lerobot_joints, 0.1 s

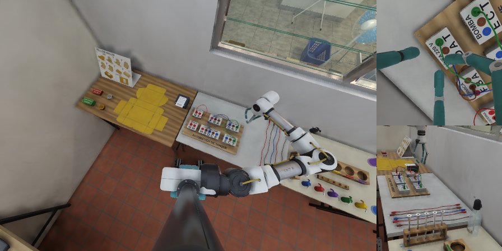R joints 95 78 -102 116 88 -84 -57, 479 -438 269, 1 0 -100, -9 100 0, 34, tips 0 -40 200, 14 7 200, -13 8 200. Torso joints 510. Base. Camera 32 -6 1207, 36 3 -93, 8 -100 -1
{"j1.pos": 95.5, "j2.pos": 77.5, "j3.pos": -101.6, "j4.pos": 115.6, "j5.pos": 87.6, "j6.pos": -83.6, "j7.pos": -57.3, "grip.pos": 20, "thumb_x.pos": 0.0, "thumb_y.pos": -39.5, "thumb_z.pos": 199.9, "index_x.pos": 13.9, "index_y.pos": 7.3, "index_z.pos": 199.5, "middle_x.pos": -13.3, "middle_y.pos": 7.5, "middle_z.pos": 199.6, "t1.pos": 510.2, "forward.pos": 0.0, "left.pos": 0.0, "turn_left.pos": 0.0}

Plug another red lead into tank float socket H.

{"j1.pos": 95.6, "j2.pos": 86.4, "j3.pos": -100.4, "j4.pos": 121.2, "j5.pos": 87.2, "j6.pos": -85.7, "j7.pos": -44.1, "grip.pos": 19, "thumb_x.pos": 0.0, "thumb_y.pos": -39.5, "thumb_z.pos": 199.9, "index_x.pos": 13.7, "index_y.pos": 7.1, "index_z.pos": 199.1, "middle_x.pos": -13.5, "middle_y.pos": 6.9, "middle_z.pos": 199.0, "t1.pos": 510.1, "forward.pos": 0.1, "left.pos": 0.0, "turn_left.pos": 0.0}
